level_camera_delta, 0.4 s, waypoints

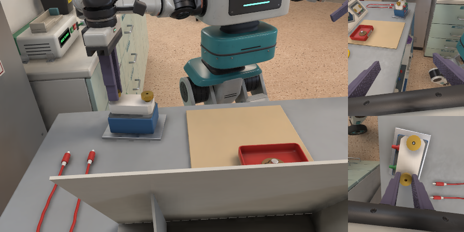R -165 343 647, 0 100 0, -7 0 -100, 27. L 466 262 806, -81 56 -18, -28 -9 96, 128. Camera 449, -3 55 84, 100 6 0

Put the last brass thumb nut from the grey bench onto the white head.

R501502499499600500491 L500500500
